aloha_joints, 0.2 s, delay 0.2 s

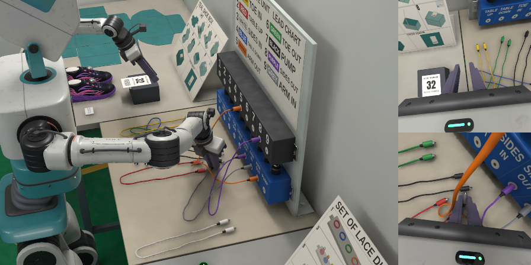R joints 91 20 -111 82 -95 50 -156, 577 -32 866, 28 25 -93, 66 -75 0, 12. L joints 57 83 -47 126 73 -78 42, 464 361 1021, 50 -1 -86, -2 -100 0, 27. Torso joints 382. Base. Camera 144 -1413 2047, 22 78 -58, 96 -28 -2
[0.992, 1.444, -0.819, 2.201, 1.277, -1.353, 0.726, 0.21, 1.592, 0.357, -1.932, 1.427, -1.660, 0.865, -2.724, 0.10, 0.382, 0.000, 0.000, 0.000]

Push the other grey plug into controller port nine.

[0.992, 1.445, -0.819, 2.201, 1.277, -1.352, 0.725, 0.21, 1.688, 0.401, -1.890, 1.502, -1.615, 0.954, -2.678, 0.00, 0.382, 0.000, 0.000, 0.000]
